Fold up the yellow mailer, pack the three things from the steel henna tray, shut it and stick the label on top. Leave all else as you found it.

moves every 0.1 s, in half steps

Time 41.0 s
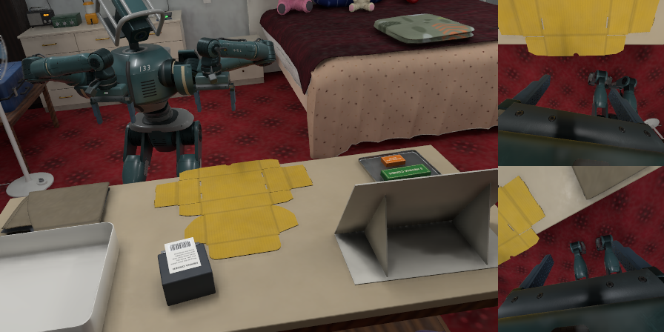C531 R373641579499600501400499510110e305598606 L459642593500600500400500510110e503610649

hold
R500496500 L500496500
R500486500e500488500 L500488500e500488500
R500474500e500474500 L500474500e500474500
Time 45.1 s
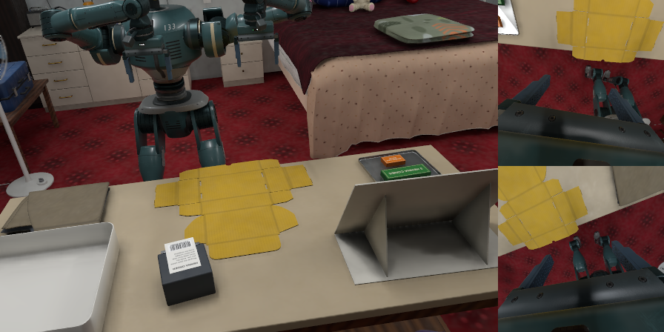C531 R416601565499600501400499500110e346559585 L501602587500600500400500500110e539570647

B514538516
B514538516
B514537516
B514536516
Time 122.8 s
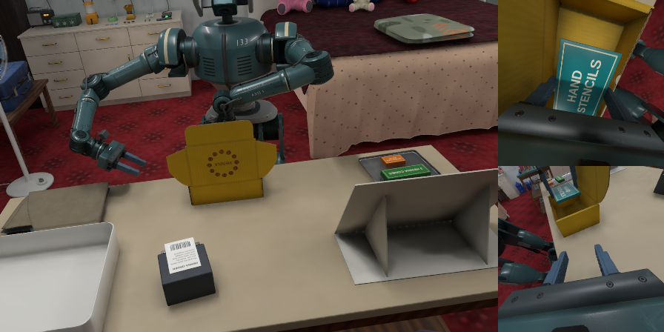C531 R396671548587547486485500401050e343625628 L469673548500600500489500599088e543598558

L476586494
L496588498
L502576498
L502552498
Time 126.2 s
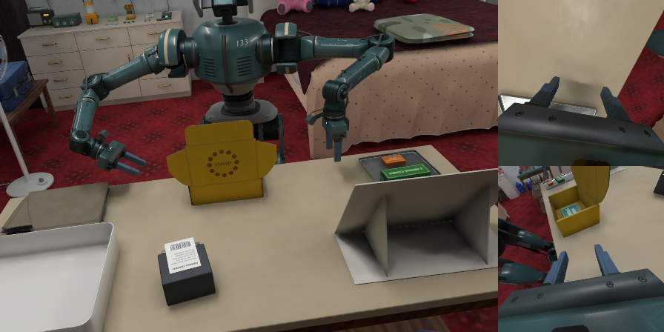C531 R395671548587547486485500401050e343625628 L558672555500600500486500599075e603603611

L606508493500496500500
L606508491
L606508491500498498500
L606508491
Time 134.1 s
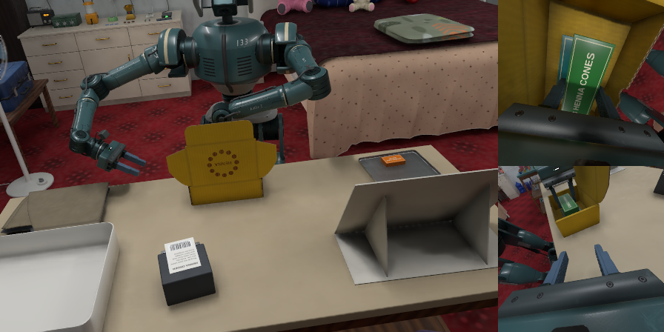C531 R395671548587547486485500401050e343625628 L469682550500600500488500599054e541611558

L502542498e494514500
L502524500e496508500
L502510500
hold
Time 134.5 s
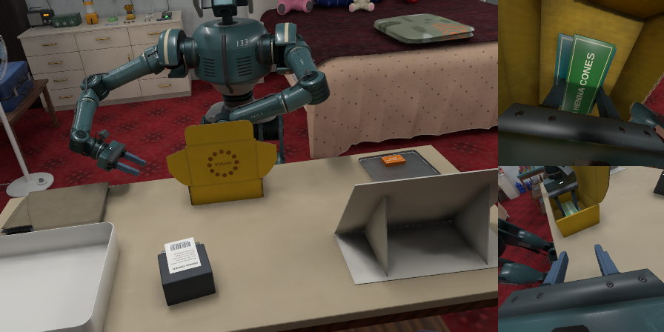C531 R395671548587547486485500401050e343625628 L469690549500600500489500599054e540613558

hold
L500500500
L500500500500500500507
hold
hold
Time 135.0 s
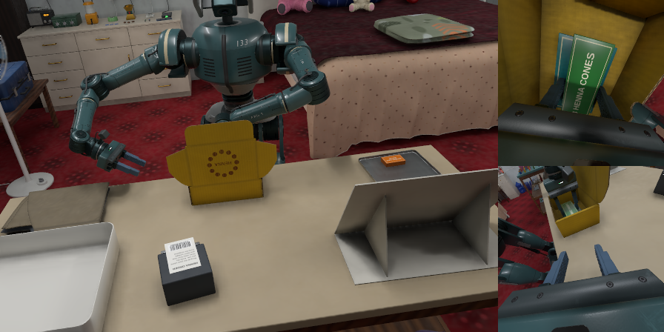C531 R395671548587547486485500401050e343625628 L469690549500600500488500599061e540613558

hold
L500494500
L500456500
L504418502
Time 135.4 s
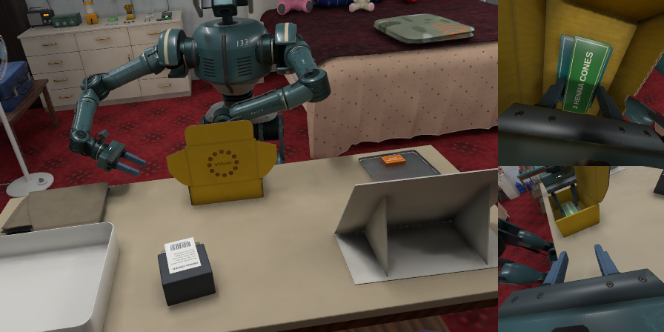C531 R395671548587547486485500401050e343625628 L469686549500600500488500599061e541611558

L522406504
L544418506
L572448509
L592478511e586478529
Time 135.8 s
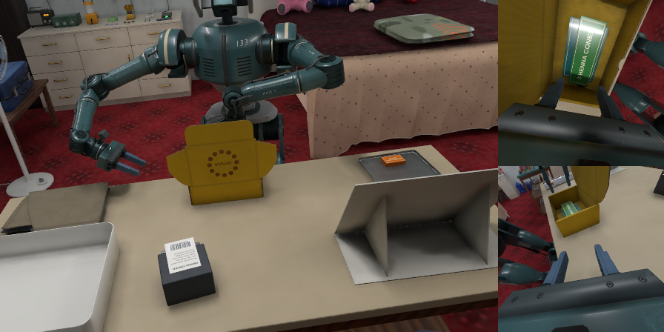C531 R395671548587547486485500401050e343625628 L481669551500600500489500599061e552603560

L600494513
L600500513
L604504513
L604504513
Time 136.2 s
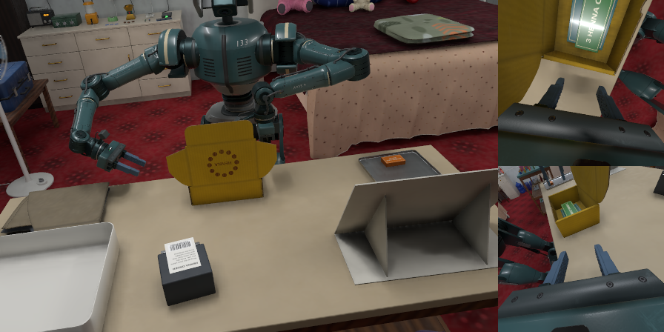C531 R395671548587547486485500401050e343625628 L504669554499600499489500599061e573601570

L602504515
L602504515
L602504513500498498500e573498583
L602504515e565500588
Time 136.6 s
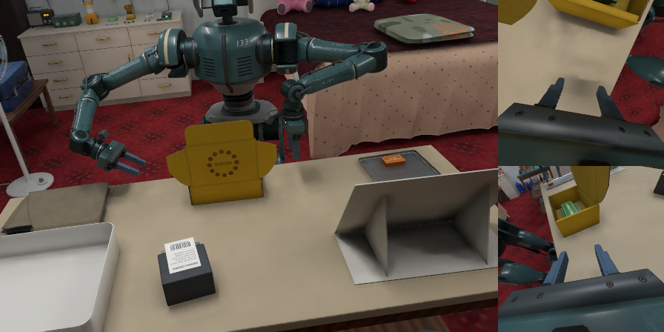C531 R395671548587547486485500401050e343625628 L526670557500600499488501599061e591602588

L600504517502498500500e557504594
L600506519502498500500e549506596
L600508517500496498500
L602508519
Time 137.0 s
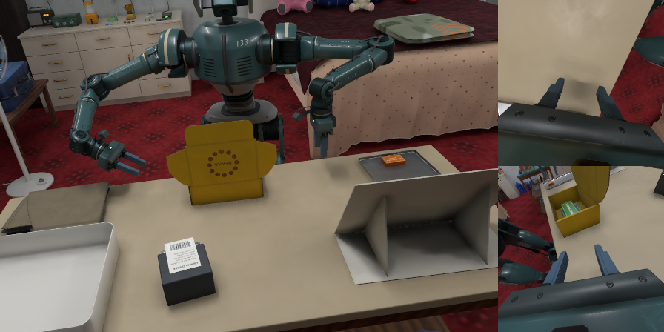C531 R395671548587547486485500401050e343625628 L546671560500600500486500599061e602603609

L602508519
L602508519500498500500
L600508519
L600508519500498500500
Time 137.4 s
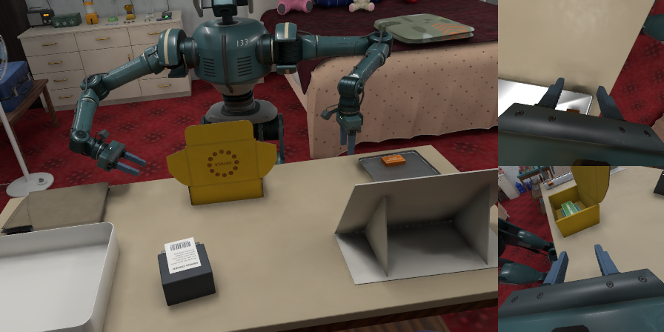C531 R395671548587547486485500401050e343625628 L571673565499600500485500599061e606605628

L602508519500498498500e498508566
L600508519500498498500e498510556
L600508519500498500500e496506546
L602508519500496500500e496502538
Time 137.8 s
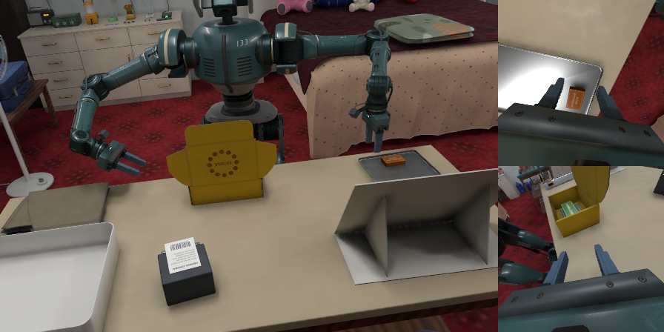C531 R395671548587547486485500401050e343625628 L594674570499600500483500599061e606606641

L600506519e496502528
L594506517500498498500e496504522
L562504512e498502512
L528502504
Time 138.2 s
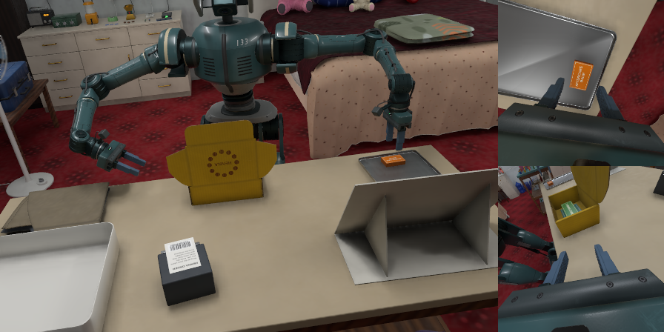C531 R395671548587547486485500401050e343625628 L610676573499600500482500598061e605606646

hold
L500500500
hold
hold
L500522500
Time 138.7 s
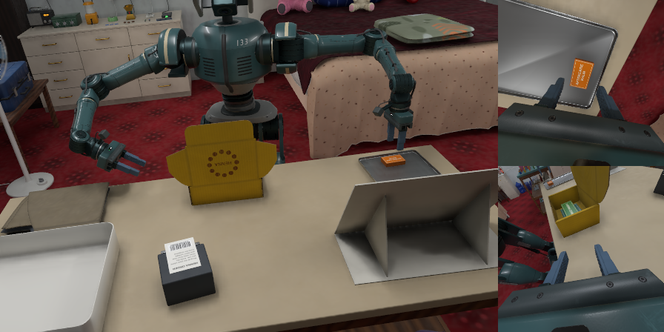C531 R395671548587547486485500401050e343625628 L611676573500600500482500598061e605606646

L498542500
L498548500
L498548500
L498544500
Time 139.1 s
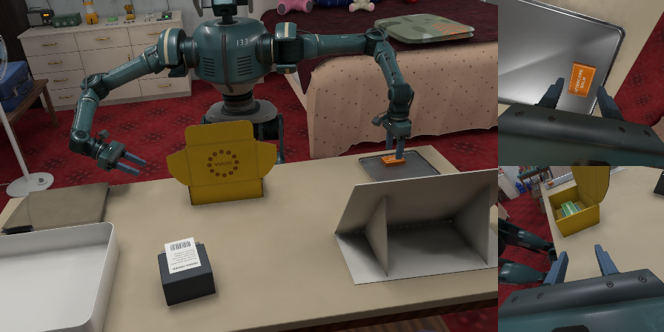C531 R395671548587547486485500401050e343625628 L610686573500600500482500598061e606606643

L500538500
L500528500
L500520500
hold
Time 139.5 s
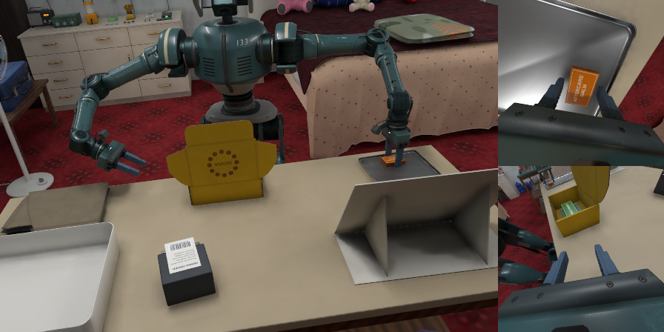C531 R395671548587547486485500401050e343625628 L610692573500600500482500598061e606605640

hold
hold
L500500500500500500497
hold
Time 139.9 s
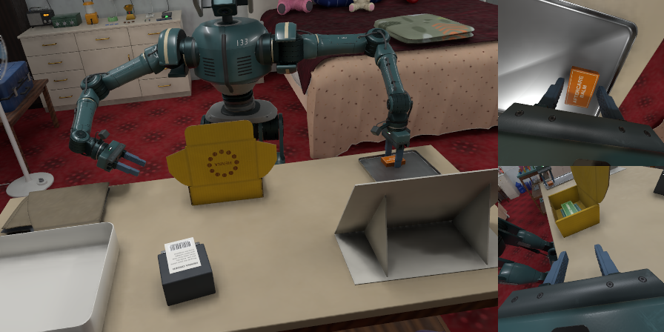C531 R395671548587547486485500401050e343625628 L610693573500600500482500598058e606605640

hold
L500500500500500500497
hold
L500500500500500500497
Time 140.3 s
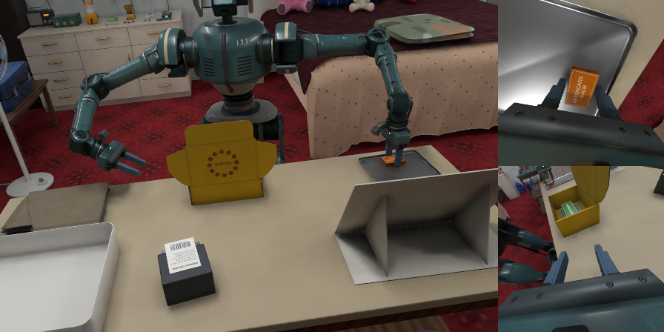C531 R395671548587547486485500401050e343625628 L610693573500600500482500598052e606605640

hold
L500500500500500500497
hold
L500500500500500500497
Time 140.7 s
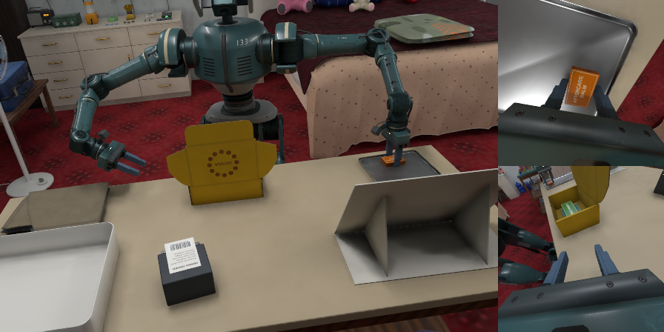C531 R395671548587547486485500401050e343625628 L610693573500600500482500598046e606605640

hold
L500500500500500500497
hold
L500500500500500500497
hold
L500500500500500500497
L500494500
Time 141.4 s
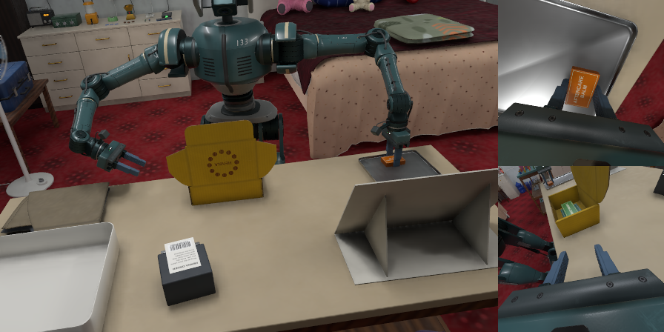C531 R395671548587547486485500401050e343625628 L610693573500600500482500598044e606605640

L500482500500500500497
L500464500
L500446500e498504520
L500450500e498504516
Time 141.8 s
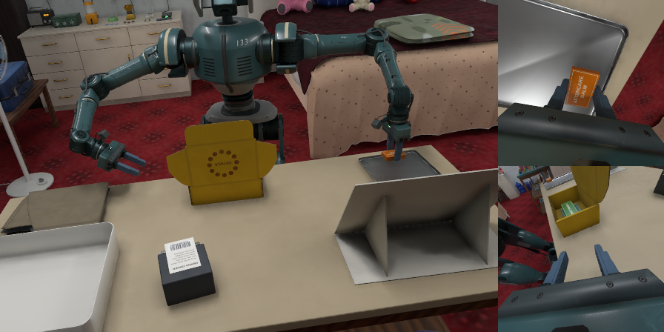C531 R395671548587547486485500401050e343625628 L610687573500600500482500598044e606606644

L498476500e498504510
L500494500
hold
hold
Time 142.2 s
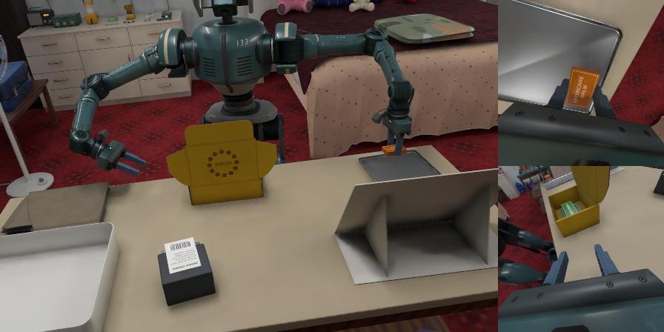C531 R395671548587547486485500401050e343625628 L610682573500600500482500598044e605606645

L470468496500502500500
L438438492
L420436489500502500500
L414452487
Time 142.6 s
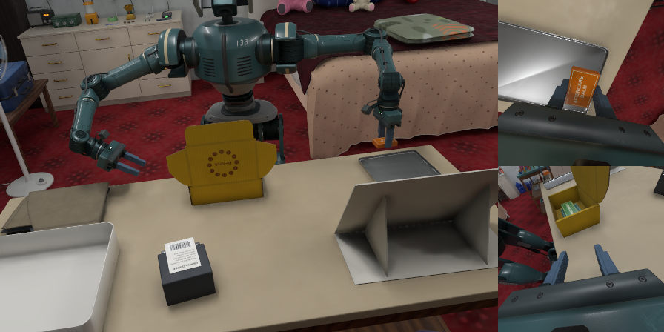C531 R395671548587547486485500401050e343625628 L599672571500600500483500599044e605606645

L406472483
L400490481500502500500e504500456
L398498479e504500444
L398498477500502502500e502498434
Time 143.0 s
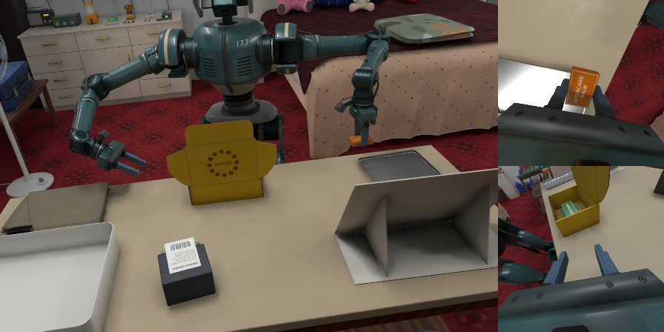C531 R395671548587547486485500401050e343625628 L577668567501600500484501599044e606605636

L398498479500504502500
L398498481
L398498479
L398500479502502500500
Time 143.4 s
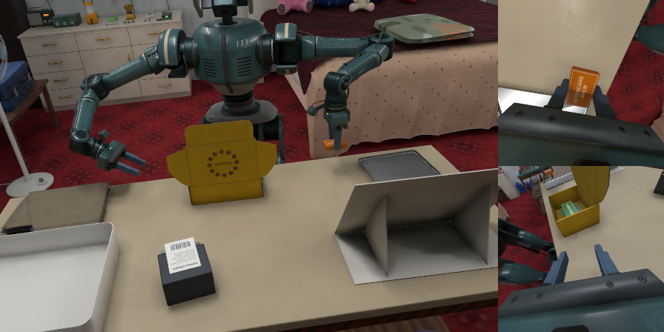C531 R395671548587547486485500401050e343625628 L558668563500600499486501599044e605604618

L398500479e473490400
Re500496498 L400498479500502502500e463486402
L398498479
L400498481498502500500
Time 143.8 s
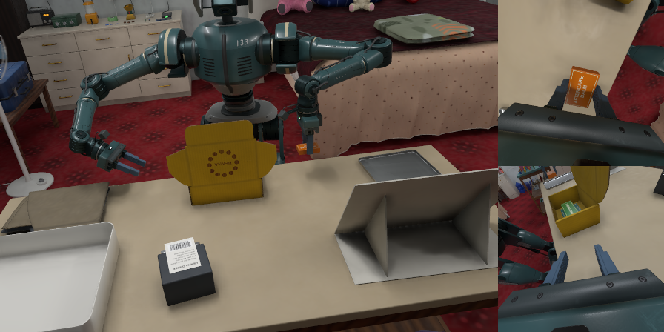C531 R395671548587547486485500401050e343625628 L532668558500600500487500599044e596602595

L398498483
L398500485500502502500
L398500485500502502500e421494421
L398500487e415492427
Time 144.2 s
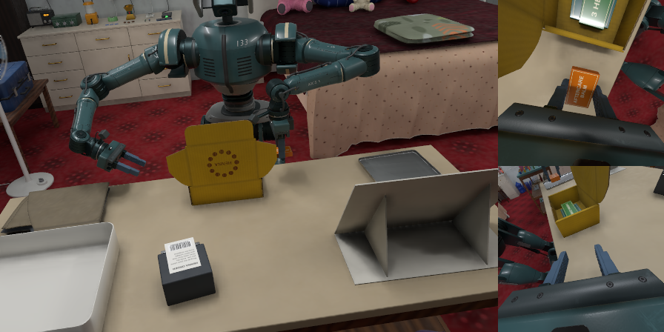C531 R396671548587547486485500401050e342625628 L509668554500600500488500599044e580601576

L398498487
R502496494500500500508 L396498487
R518488460 L398502487
R533476424500498500500 L402508487
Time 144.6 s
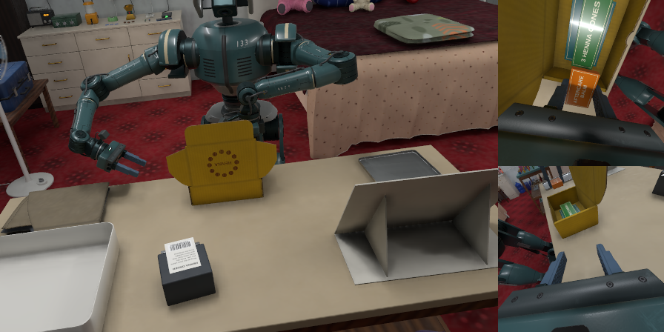C531 R397670544587547486485500401058e344626625 L486667552500600500489500599044e560602563

R541470408500496500500 L424538489e424516471
R541468406 L448566492
R541468406500498502500 L474572496
R543468406500498502500 L494564498
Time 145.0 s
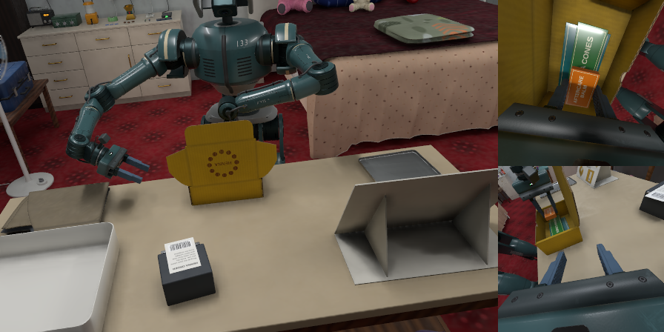C531 R406663524588547489487500401058e355629604 L474679550500600500488500599044e546608558

R553470416500498500500 L502544498
R568476430498498500500e565480424 L502526500
R584484457498498502500 L502514500
R590492485500498502500 L500510500
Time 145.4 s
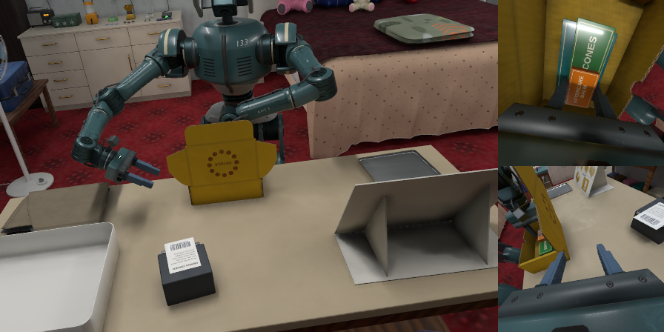C531 R421657509588547491490500401058e368626588 L474686550500600500489500599044e546611559

R558498500 L500506500
R520500502
R500502500
hold
